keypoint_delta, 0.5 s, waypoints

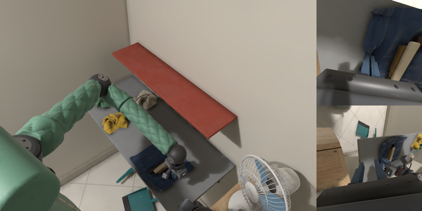R 116 1039 399, -20 83 53, -72 -49 49, 30. L 86 1150 598, 1 100 0, -62 1 79, 2. Base. Camera 1164, 0 72 69, 100 0 0

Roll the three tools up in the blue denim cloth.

R505504508495504492495493507 L496493506501501498507499490 B500500500
